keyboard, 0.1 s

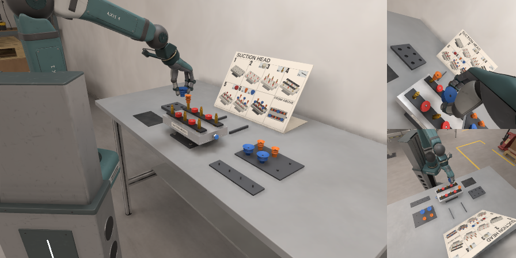R -43 317 1007, 0 100 0, 75 0 67, 27, tips 15 25 124, 24 67 125, 6 67 126. Base. Camera 511, 0 43 90, 100 1 0

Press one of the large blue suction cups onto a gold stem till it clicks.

> a11 f11 w8 q2 x14
